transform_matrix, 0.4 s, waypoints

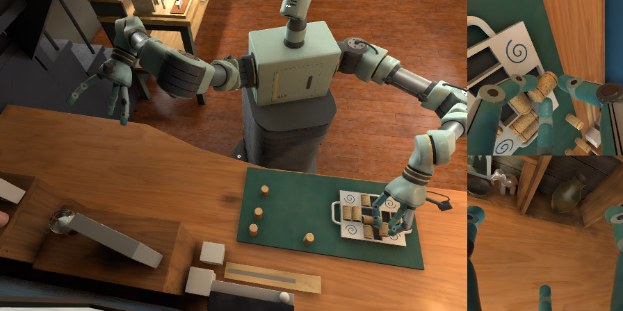R 202 -617 268, 69 -53 -49, -61 -79 -2, 142, tips 0 -82 147, 71 41 147, -71 41 147. L 616 131 81, 52 -35 -78, 81 -7 58, 27, tips 0 26 147, 18 -8 148, -16 -9 148. Base. Camera 754 -289 849, -50 3 -87, 16 99 -5
right matrix: 0.383 -0.611 0.693 0.202 -0.312 -0.791 -0.526 -0.617 0.870 -0.015 -0.494 0.268; gripper: 0.142; thumb: 0.000 -0.082 0.147; index: 0.071 0.041 0.147; middle: -0.071 0.041 0.147
left matrix: 0.261 0.814 0.519 0.616 0.932 -0.073 -0.354 0.131 -0.250 0.576 -0.778 0.081; gripper: 0.027; thumb: 0.000 0.026 0.147; index: 0.018 -0.008 0.148; middle: -0.016 -0.009 0.148
base: 0.000 0.000 0.000

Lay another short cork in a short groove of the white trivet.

right matrix: 0.382 -0.611 0.693 0.202 -0.313 -0.791 -0.525 -0.617 0.870 -0.016 -0.494 0.268
left matrix: 0.249 0.820 0.515 0.618 0.940 -0.075 -0.334 0.128 -0.235 0.567 -0.790 0.064; gripper: 0.012; thumb: 0.000 0.027 0.147; index: 0.009 -0.007 0.145; middle: -0.007 -0.007 0.144
